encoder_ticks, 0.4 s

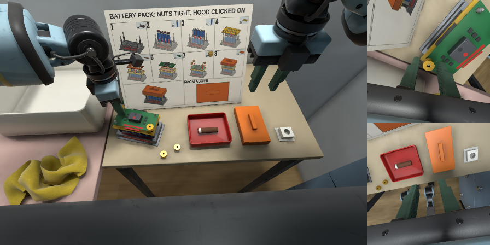R joints 119 45 -76 115 -82 103 70, 447 -193 1021, 1 1 -100, 0 -100 -1, 35. L joints 121 37 -102 102 -89 80 -13, 505 169 893, 1 0 -100, -98 -21 -1, 32. Torso joints 406. Base. Head -3 58. Camera 183 -3 1297, 53 -3 -84, -5 -100 0
3399,2558,1184,3352,1111,3220,2850,35,3428,2470,884,3210,1038,2956,1899,32,406,0,0,2048,2015,2704

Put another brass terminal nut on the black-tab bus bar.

3398,2559,1184,3352,1111,3220,2850,35,3459,2445,886,3276,1057,2965,2180,35,406,0,0,2048,2015,2703
